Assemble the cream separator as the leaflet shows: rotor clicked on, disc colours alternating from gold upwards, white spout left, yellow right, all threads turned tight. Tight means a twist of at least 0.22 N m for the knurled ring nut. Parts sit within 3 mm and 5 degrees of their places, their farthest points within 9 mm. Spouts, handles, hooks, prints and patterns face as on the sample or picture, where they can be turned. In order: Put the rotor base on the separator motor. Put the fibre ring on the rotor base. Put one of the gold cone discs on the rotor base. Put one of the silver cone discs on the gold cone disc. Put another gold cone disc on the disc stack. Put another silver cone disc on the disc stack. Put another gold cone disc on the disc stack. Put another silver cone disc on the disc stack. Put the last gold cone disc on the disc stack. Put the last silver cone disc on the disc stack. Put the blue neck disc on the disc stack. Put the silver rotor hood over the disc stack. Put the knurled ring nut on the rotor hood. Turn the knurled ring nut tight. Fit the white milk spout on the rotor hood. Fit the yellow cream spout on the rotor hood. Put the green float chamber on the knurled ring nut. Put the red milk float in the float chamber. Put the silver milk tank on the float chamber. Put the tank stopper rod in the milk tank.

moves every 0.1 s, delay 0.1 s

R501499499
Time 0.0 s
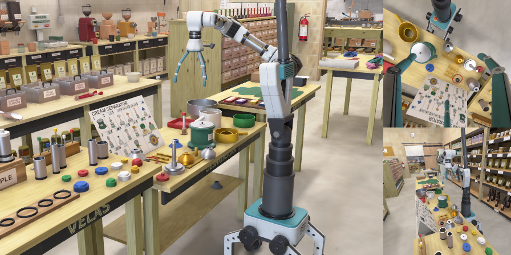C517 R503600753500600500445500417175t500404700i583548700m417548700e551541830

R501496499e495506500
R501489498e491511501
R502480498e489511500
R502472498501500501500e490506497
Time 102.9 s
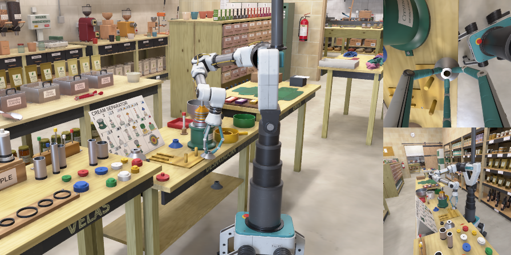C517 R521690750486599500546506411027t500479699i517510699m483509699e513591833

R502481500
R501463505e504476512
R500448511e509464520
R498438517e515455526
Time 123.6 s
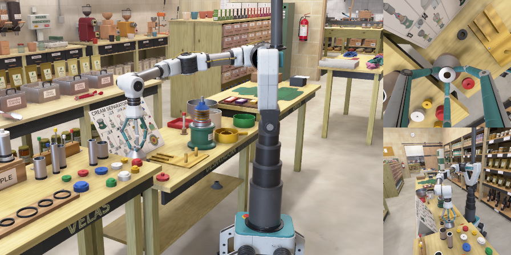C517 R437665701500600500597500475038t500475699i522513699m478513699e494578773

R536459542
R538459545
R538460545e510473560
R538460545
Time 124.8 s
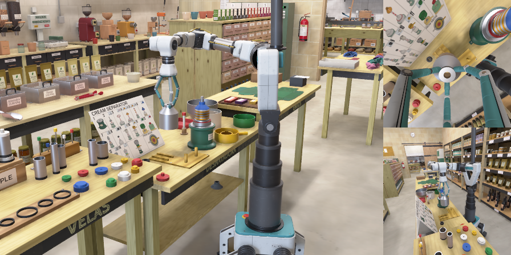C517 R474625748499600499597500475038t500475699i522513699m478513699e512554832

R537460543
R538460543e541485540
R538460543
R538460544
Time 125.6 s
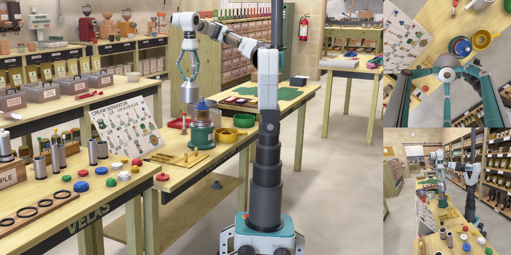C517 R498601778500600499597500475038t500475699i522513699m478513699e537548855

R536503541
R527524531
R519540520
R510541510
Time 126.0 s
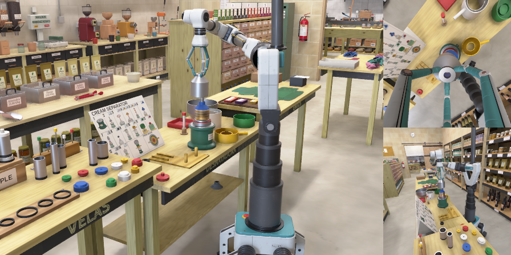C517 R511602794500600499597500475038t500475699i522513699m478513699e557555867

R505531503e516511507
R502516499e510504504
Re506502502
R501500498
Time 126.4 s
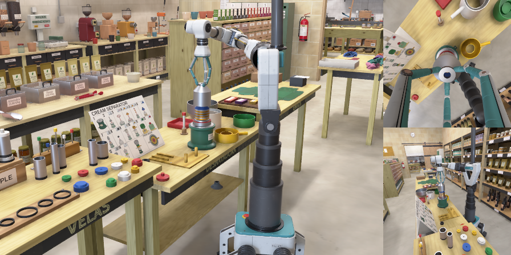C517 R513613796500600500597500475038t500475699i522513699m478513699e560558868

hold
hold
hold
hold
R501498499
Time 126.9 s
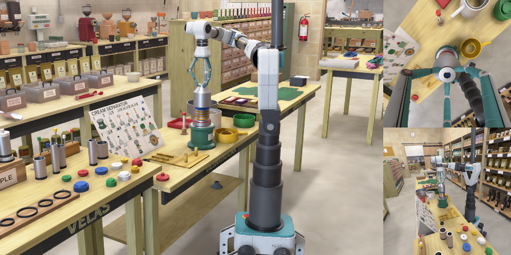C517 R513613796500600500597500475038t500475699i522513699m478513699e560558868

hold
R501500499
R500504499
R500513499
R501521499
R501529499499500500500
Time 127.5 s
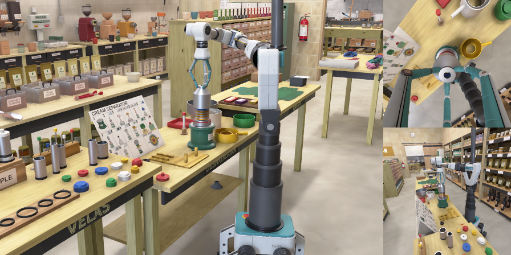C517 R512616796500600500597500475038t500475699i522513699m478513699e560559868

R501534499i477486491m525486491
R501534499
R502531498
R501522498
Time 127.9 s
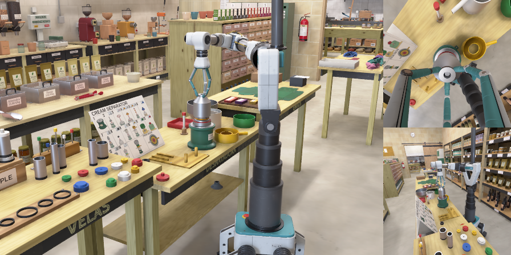C517 R512630796501600499597499475037t500475699i522513699m478513699e562564870

R501513498
hold
hold
hold
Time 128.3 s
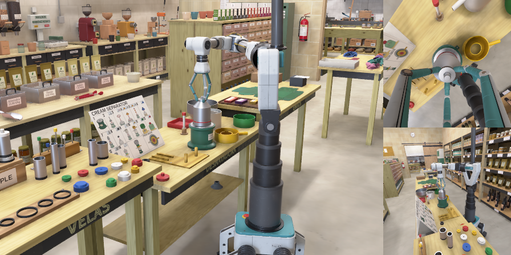C517 R512633796501600499597499475037t500475699i521513699m478513699e562566870

R501499499t500509498i488493496m513493496
Rt500500499i500500501m500500501
R501498499t500499500i501500500m499500500
R501497498t500499500i501501500m499501500
R501491499t500498500i501501499m499501499
R501484498t500498500i502501500m498501500
R500473498t500494500i505503500m495503500
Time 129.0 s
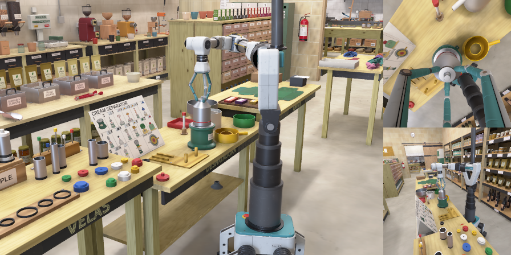C517 R512633796501600499597499475043t500473699i524514699m475514700e562565870

R498467496501499500500e498488499
R489470489501495500500i504502500e486485495
R480480480500490500500
R469493470500485500500t500499501
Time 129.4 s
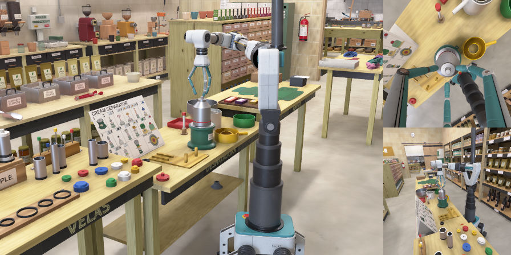C517 R510622795500600499598500478054t500467699i529517699m471517700e556560867

R462503463500481500500
R459514460500479500500
R459523460500478501500
R460531462500478501500
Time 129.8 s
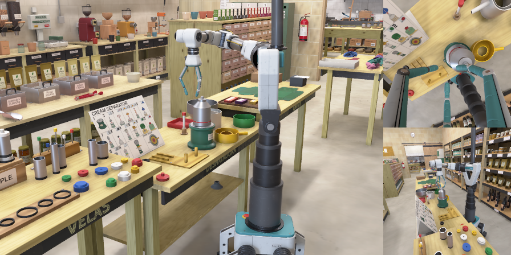C517 R499623784501600499600499497055t500466700i529517699m471517700e542559860

R461535464500478501500
R463537465500478501500e463514472
R464538465500478501500e466515472
R465539465500478501500e468516471
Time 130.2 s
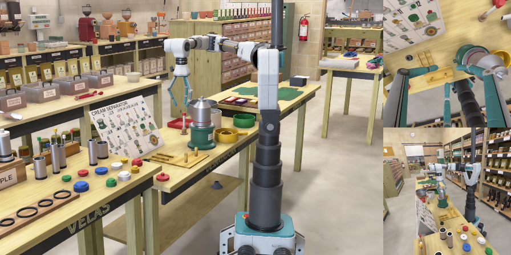C517 R485635771502600500597499523055t500466700i529517699m471517700e526563849

R465540466500478501500
R465541466499478501500
R465541467499478502500
R466542468500478501500
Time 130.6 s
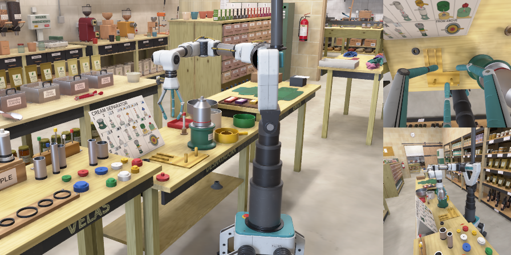C517 R473649760501600500587499548055t500466700i529517699m471517700e514569837

R466542468500478502500
R465542467500478501500
R465542467500478501500
R466542467500478501500
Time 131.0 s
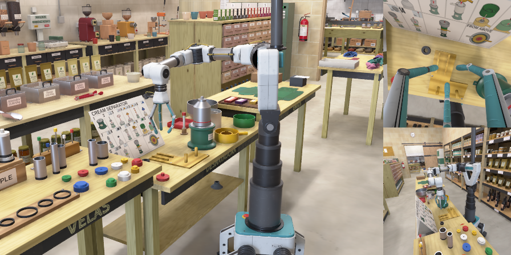C517 R459666747501600500569499572055t500466700i529517699m471517700e503579819

R466541467500478502500
R468540469499478502500
R471538472499478501500
R479532480500481501500
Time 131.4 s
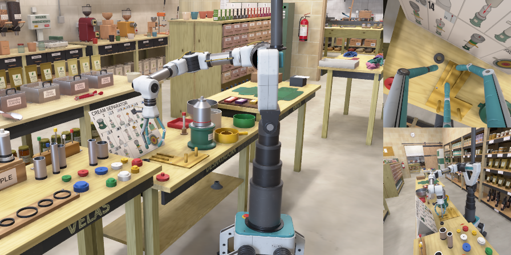C517 R447681736501600500548500588055t500466700i529517699m471517700e498588803

R488523488500485501500
R496512494500491502500
R500505498
R501501499500498501500
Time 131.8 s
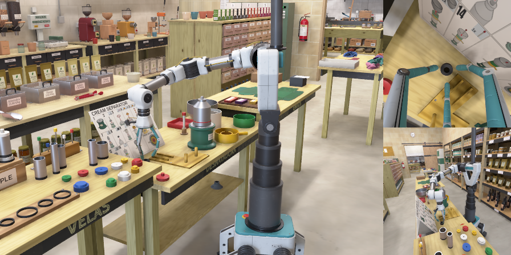C517 R442688732501600500533500594055t500466700i529517699m471517700e498592798

hold
hold
hold
hold
R500509499t500505500i496497500m504497500
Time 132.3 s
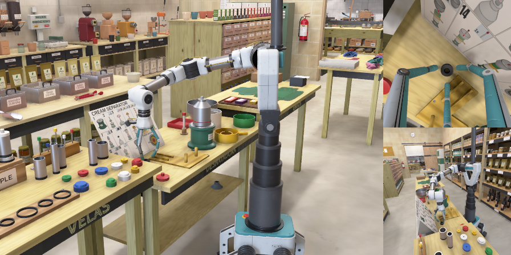C517 R442689732500600500531500595055t500466700i529517699m471517700e498592798

R500518499t500505499i495497499m506496499
R500520499t500502500i499499500m502499500
R500513499t500502500i498499500m502499500
R501506499t500506499i494496499m507496499
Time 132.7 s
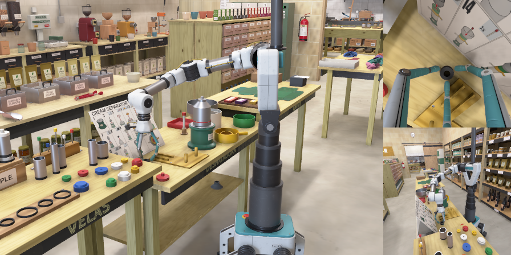C517 R442694732500600500531500595046t500470700i526515699m475515699e498595796

Rt500502500i498499500m503498500
Rt500499500i501501500m499501500
Ri503502501
Rm497502500
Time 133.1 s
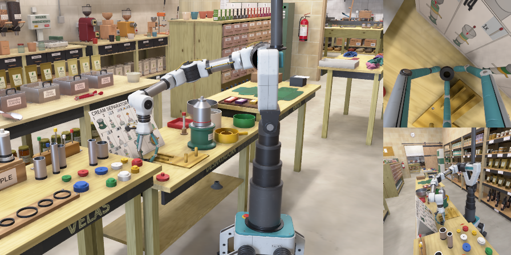C517 R442696732500600500531500595042t500472699i524514699m477513699e498596796

Rt500503500i498499500m502498500
Rt500505500i496498500m504498500
Ri496498500m504498500
Rt500505500i496498500m504498500
Rt500501500i499499500m501499500
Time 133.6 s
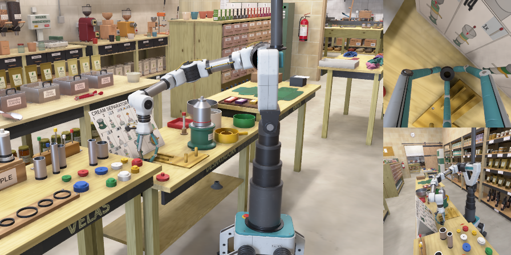C517 R442696732500600500531500595036t500476699i522513699m479512699e498596796

Rt500505498i494496498m506496498
Rt500508497i488493496m512493496
Rt500511497i486492496m514492496
Ri487492496
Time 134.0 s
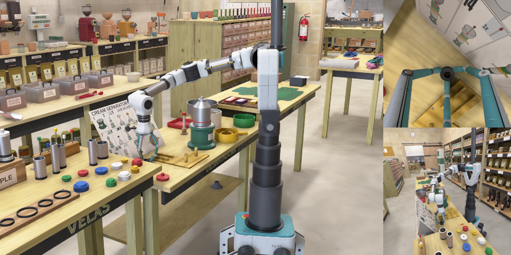C517 R442696732500600500531500595033t500478699i520512699m480512699e498596796

Rt500509498m513493496
hold
hold
R501493499
R502485501
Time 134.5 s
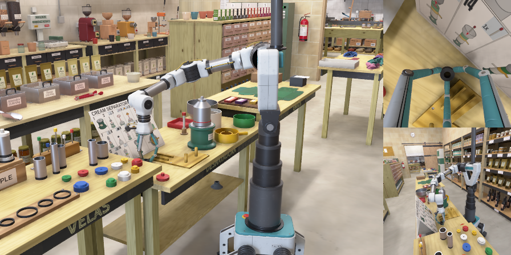C517 R442696732500600500531500595032t500478699i520512699m480511699e498596796

R509474507500496500500
R517466514500491500500
R526461522500485500500
R530458526500481500500
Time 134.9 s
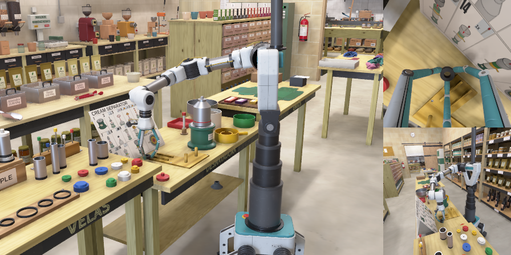C517 R444689734500600500527500596032t500478699i520512699m480511699e498591801

R533457528500478499500
R533457528500477499500
R533457528501477499500e516473540
R533457528501477499500e518473538
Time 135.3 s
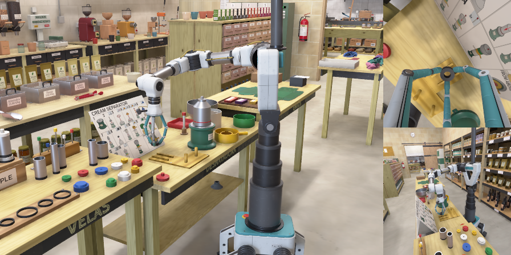C517 R456673745499600499499501600032t500478699i520512699m480511699e504580821

R534457527501478499500e520474537
R534458528500478499500
R534458528500478499500
R533458528500478499500
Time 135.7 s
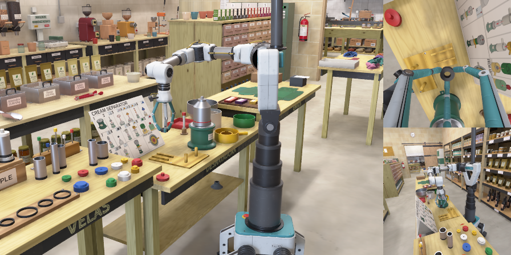C517 R468658755499600500473500596032t500478699i520512699m480511699e512571834

R533458528501477499500
R534459528501477499500
R534459529501477499500
R535459529500478499500
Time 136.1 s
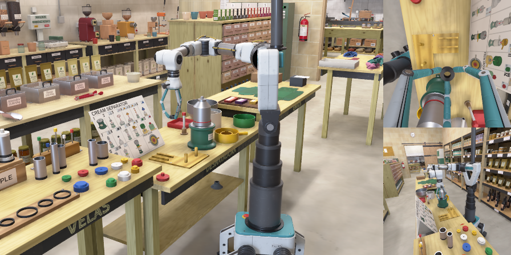C517 R479644765499600500447500585032t500478699i520512699m480511699e522565845

R536461530500478499500
R536462530500478499500
R537464531501478499500i488492496m514493495e541489529
R538466531501478500500e545489528
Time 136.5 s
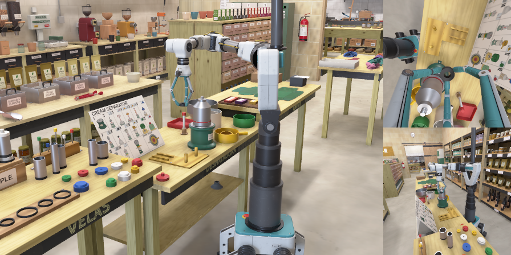C517 R491631776500600499427500568032t500478699i520512699m480511699e535561856

R540473533501478500500
R541481534500477499500
R539490533500477499500
R534497529501478499500
